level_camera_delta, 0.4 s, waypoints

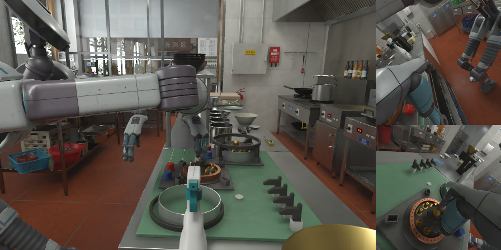R 51 363 1023, 1 100 0, 22 0 -98, 22, tips 22 30 154, 22 91 155, 9 54 93. L -237 378 1090, 0 100 0, 4 0 100, 119, tips 21 37 138, 30 -151 138, 6 -152 139. Camera 466, 0 22 97, 100 -1 0

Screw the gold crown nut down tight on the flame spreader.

R510491491499501501495t500500500i501490499m500500500 L500501502500500500500t500500500i501499500m500499500
